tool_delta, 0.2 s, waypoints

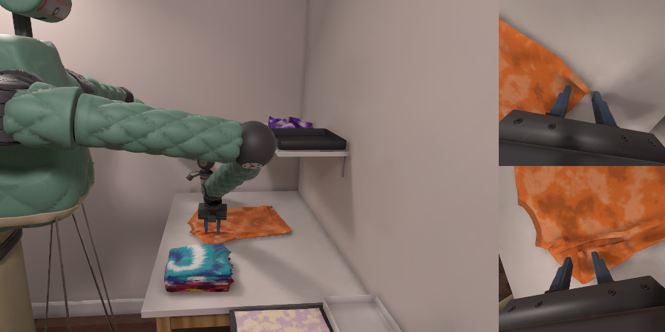R -139 648 1323, -6 95 30, 100 4 5, 36. L -202 661 1669, 0 100 0, -22 0 98, 40. Base. Camera 1472, 1 27 96, 100 -2 0

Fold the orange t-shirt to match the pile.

R497501511500500500500 L501500509500500500500 B500500500
